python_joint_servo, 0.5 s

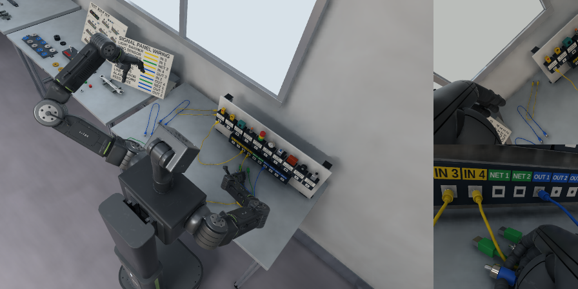R joints 57 17 -105 75 0 -55 150, 580 -19 1, 37 46 -81, 83 -56 6, 4, tips 15 28 91, 15 52 91, 5 37 62, -9 34 56, -18 33 50. L joints 48 132 -14 105 130 -81 2, 287 445 587, 0 0 -100, -100 0 0, 81, tips 13 10 103, 18 -89 104, 3 -90 105, -11 -90 102, -24 -88 86. Torso joints 798. Base. Camera -249 -359 1390, 52 32 -79, 66 -74 13
right.servo_j([0.994, 0.304, -1.831, 1.302, -0.006, -0.960, 2.627])
right.gripper.move(0.004)
right.move_thumb(0.015, 0.028, 0.091)
right.move_index(0.015, 0.052, 0.091)
right.move_middle(0.005, 0.037, 0.062)
right.move_ring(-0.009, 0.034, 0.056)
right.move_little(-0.018, 0.033, 0.050)
left.servo_j([0.836, 2.295, -0.244, 1.828, 2.265, -1.412, 0.037])
left.gripper.move(0.081)
left.move_thumb(0.013, 0.010, 0.103)
left.move_index(0.018, -0.089, 0.104)
left.move_middle(0.003, -0.090, 0.105)
left.move_ring(-0.011, -0.090, 0.102)
left.move_little(-0.024, -0.088, 0.086)
torso.move(0.798)
base.move(0.000, 0.000, 0.000)

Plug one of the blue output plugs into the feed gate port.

right.servo_j([0.986, 0.300, -1.829, 1.286, -0.015, -0.940, 2.640])
right.gripper.move(0.000)
right.move_thumb(0.016, 0.037, 0.085)
right.move_index(0.017, 0.041, 0.086)
right.move_middle(0.005, 0.037, 0.057)
right.move_ring(-0.009, 0.034, 0.052)
right.move_little(-0.017, 0.033, 0.047)
left.servo_j([0.832, 2.294, -0.242, 1.825, 2.265, -1.412, 0.036])
